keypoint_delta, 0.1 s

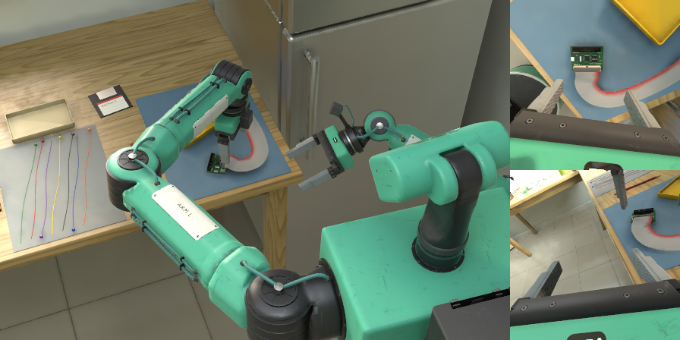R 81 1383 1217, -87 41 -26, -21 17 96, 110. L -70 1393 1312, -1 100 3, 33 -2 94, 96. Camera 1463, -1 75 66, 100 1 0

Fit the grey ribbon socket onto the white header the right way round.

R500500499499500501500500501 L490474475496486527496511529
